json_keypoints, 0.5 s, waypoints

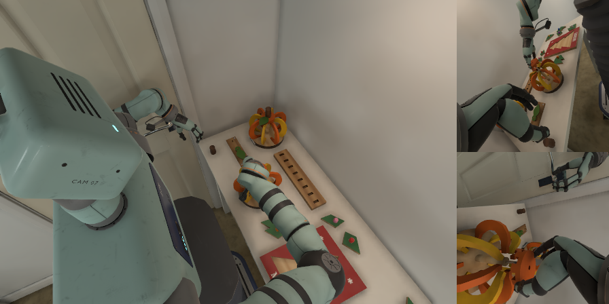R 358 189 175, 52 5 -86, -9 100 0, 34, tips 13 8 104, 13 70 105, 6 38 52. L 184 402 220, 1 -1 -100, -83 56 -1, 42, tips 12 -12 104, 20 -66 106, 5 -66 106. Base. Camera 132 -233 936, 17 57 -80, 91 -41 -10
{"right": {"points": [296.3, 183.8, 277.6, 360.6, 162.7, 175.0, 356.0, 216.0, 175.1], "thumb": [13.1, 7.6, 104.3], "index": [13.3, 69.6, 105.4], "middle": [5.6, 37.9, 52.3]}, "left": {"points": [183.6, 403.8, 339.9, 158.8, 419.7, 219.5, 209.7, 385.0, 220.2], "thumb": [12.5, -11.9, 104.4], "index": [20.1, -66.0, 105.6], "middle": [5.2, -66.2, 105.7]}, "base": [0.0, 0.0, 0.000]}

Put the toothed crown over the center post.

{"right": {"points": [293.9, 188.9, 267.9, 357.4, 175.4, 165.1, 354.0, 214.1, 165.3], "thumb": [14.7, 30.3, 100.6], "index": [15.1, 46.6, 101.3], "middle": [5.6, 37.4, 53.0]}, "left": {"points": [170.7, 417.0, 342.5, 143.7, 432.3, 222.5, 197.1, 401.2, 222.5], "thumb": [12.6, -11.8, 104.4], "index": [20.1, -67.1, 105.3], "middle": [5.2, -66.3, 105.7]}, "base": [0.1, 0.0, 0.000]}
